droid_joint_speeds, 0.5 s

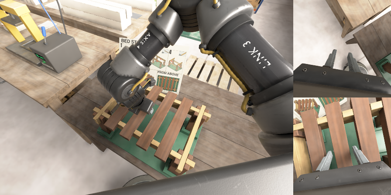R joints 110 -12 -122 114 -70 -3 71, 443 -56 193, 29 -24 -93, -64 -77 0, 64. L joints 113 78 -112 110 -73 -7 -55, 479 535 256, 34 3 -94, 9 -100 0, 36. Torso joints 791. Base. Head -10 53. Camera 123 -12 698, 59 -10 -80, -17 -98 0

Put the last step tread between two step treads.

[0.24, 0.27, 0.07, 0.27, 0.00, 0.10, -0.05, 0.41, -0.01, -0.01, 0.00, 0.00, 0.00, 0.00, 0.01, 0.68, 0.002, 0.000, 0.000, 0.000, 0.00, 0.00]
